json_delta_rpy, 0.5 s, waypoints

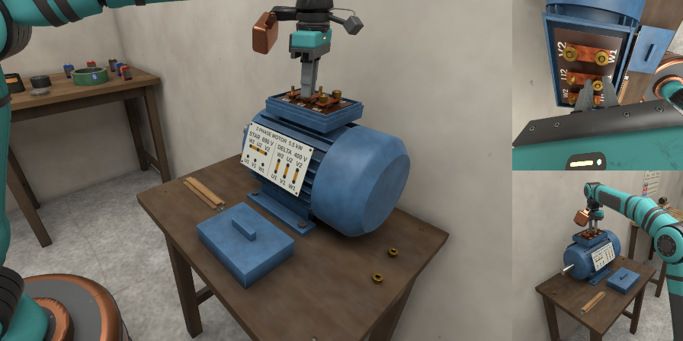R 822 -130 311, 0 0 -100, -85 -53 0, 18. Base. Camera 415 -633 489, 41 75 -52, 88 -48 -1

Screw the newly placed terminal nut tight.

{"arm": {"position": {"x": 0.8, "y": 0.1, "z": -0.5}, "rotation": {"roll": 0.1, "pitch": -0.1, "yaw": -69.6}, "grip": 0.00}, "base": {"forward": -0.1, "left": 0.2, "turn_left": 0.0}}
